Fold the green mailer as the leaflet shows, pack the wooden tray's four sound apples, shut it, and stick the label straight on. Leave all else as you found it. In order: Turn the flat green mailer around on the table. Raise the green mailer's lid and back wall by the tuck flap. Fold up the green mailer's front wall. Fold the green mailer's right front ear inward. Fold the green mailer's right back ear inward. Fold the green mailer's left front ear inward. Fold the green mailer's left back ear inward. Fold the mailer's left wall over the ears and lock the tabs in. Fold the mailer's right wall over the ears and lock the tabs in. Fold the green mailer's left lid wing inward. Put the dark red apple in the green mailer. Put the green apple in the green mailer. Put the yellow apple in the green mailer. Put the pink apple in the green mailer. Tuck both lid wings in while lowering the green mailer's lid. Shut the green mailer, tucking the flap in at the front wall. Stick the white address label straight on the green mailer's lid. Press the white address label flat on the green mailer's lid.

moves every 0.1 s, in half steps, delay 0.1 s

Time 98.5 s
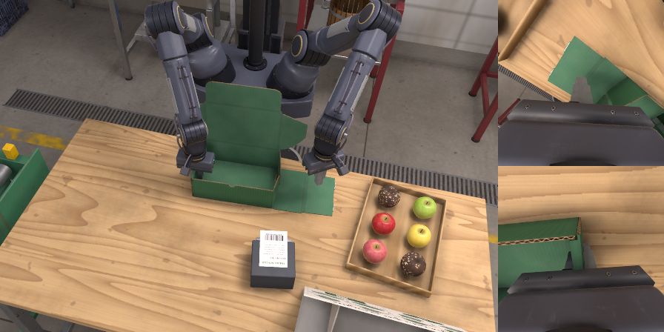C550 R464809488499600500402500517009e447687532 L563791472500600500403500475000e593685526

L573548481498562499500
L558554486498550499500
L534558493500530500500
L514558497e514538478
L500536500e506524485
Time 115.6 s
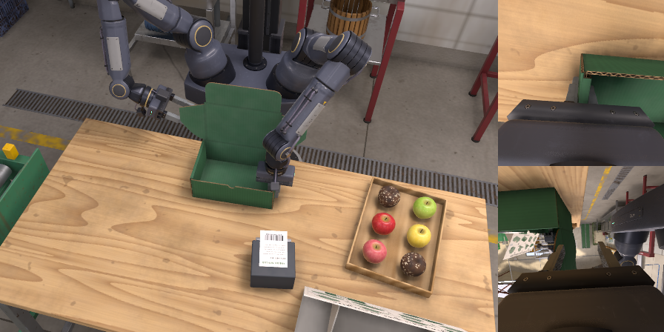C550 R458775529592535482518503598064e403683569 L526809476501600499402501518009e570694508

R499500456
R507496453
R516492452
R528488453
R539486460
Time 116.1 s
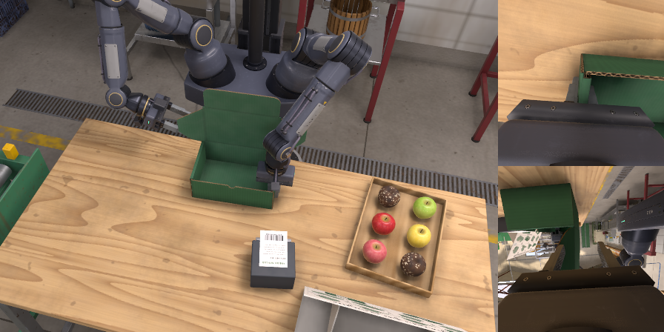C550 R459774518592534483518502598064e404685563 L525809476500600499402500517009e570694508

R547484470
R552482479
R557484489
R555486497500500500474
R550492504
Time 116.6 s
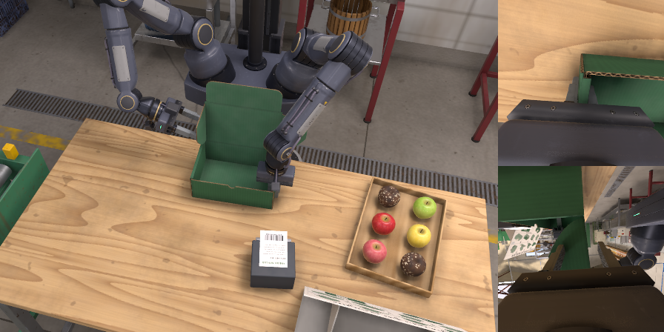C550 R471771512592534483518502598064e408683560 L525809476500600499402500518009e570694508

R546496504500500500460
R537498505500500500460
R524498504500500500460
R512498503500500500467
hold
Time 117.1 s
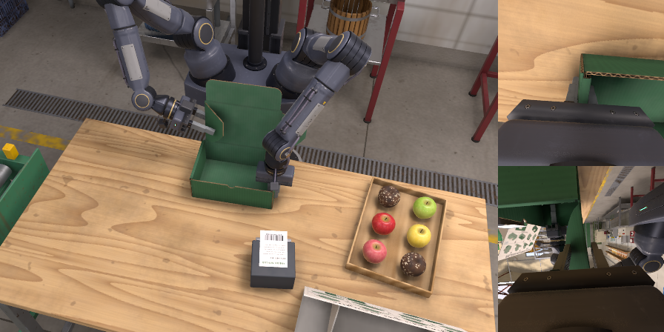C550 R480770513592534482518502598031e409682559 L525809476501600499402501518009e570694508

hold
R502500501498498499490
R502500501500498500493
R500500500500500500494
R500500500500500500492
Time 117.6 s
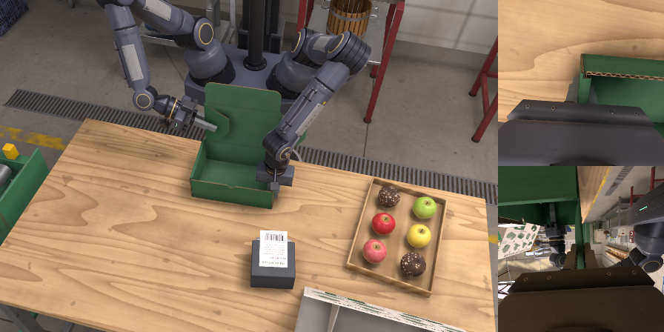C550 R480770513592534483518502598015e409682559 L525809476501600499402501518009e570694508

R500500500500500500492
R500500500500500500493
hold
hold
hold
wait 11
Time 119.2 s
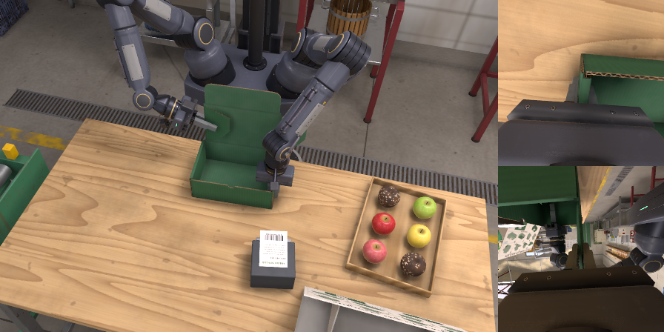C550 R480769513592534482518502598008e409682559 L525809476501600499402501518009e570694508

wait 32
L496512505502500501513
L498500506502500501518
L496498505
hold
hold
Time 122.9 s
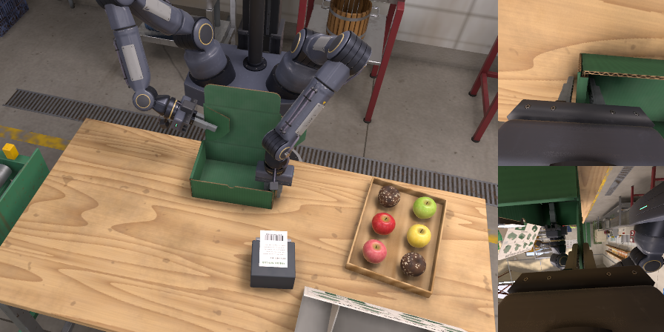C550 R480769512592534482518502598008e409682560 L525808476500600500402500519027e569694508

L501494503500500500503
L501456503e517482516
L501412503500500500503
L504384502
L512386498500506500511
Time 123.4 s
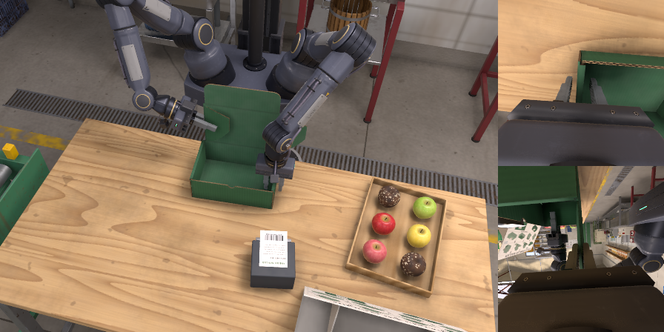C550 R480769513592534482518502598008e409682560 L525794476500600500402500518033e574687515

L552412479500524500500
L601442460500544500511
L635476448502556501500
L646496442500564500511e575526512
L643510443500564500500e570538504
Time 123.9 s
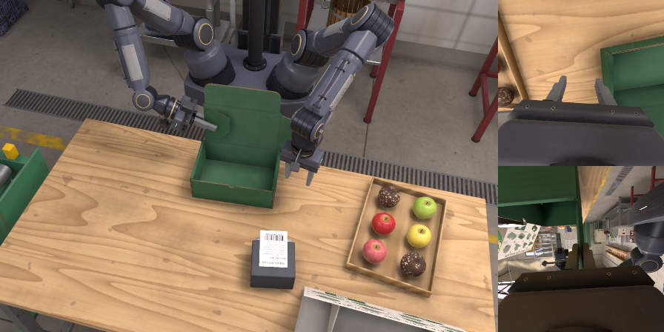C550 R480769513592534482518502598008e409682560 L549780466500600500415500553067e588684523

L643516445500564500510
L640518446500562500500
L638518446498562499510
L635518448498560499500
R501500503 L625518451498556499507
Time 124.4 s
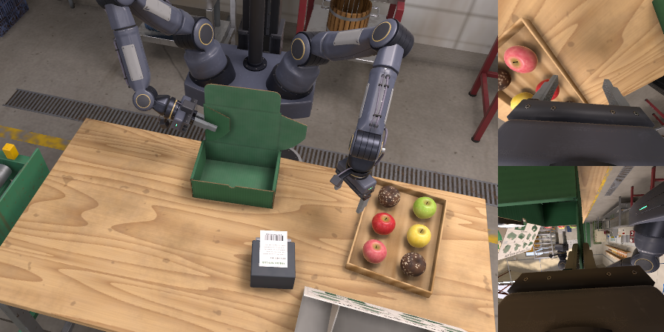C550 R480769513592534482518502598008e409682560 L584785452499600500454499589087e602696522

L615516455499552497500
L591512465499542497500e524554484
L554506480498526499500
hold
hold
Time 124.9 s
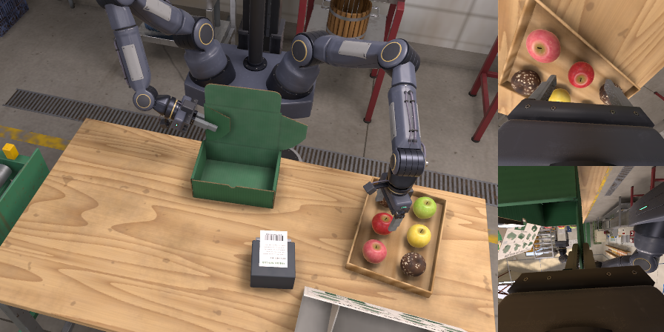C550 R481769513592534482518502598008e409682560 L604788444499600500483500599094e608707519

hold
hold
hold
L505524504
L510550507
L510566507
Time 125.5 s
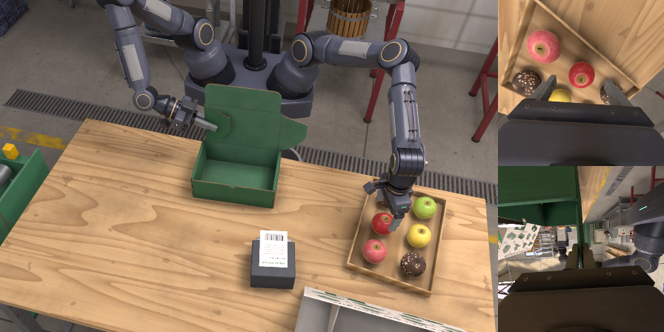C550 R481769513592534482518502598008e409682559 L605791444500600500483500599094e609709519

L505560504500500500467
L503554503
L501544503
L499526502
hold
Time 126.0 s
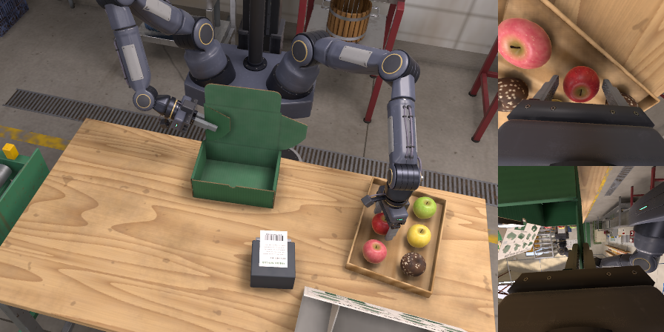C550 R481769513592534482518502598008e409682560 L606804445500600500483500599078e610714517

hold
hold
hold
L499468502
L497434501
L490400502501498498500
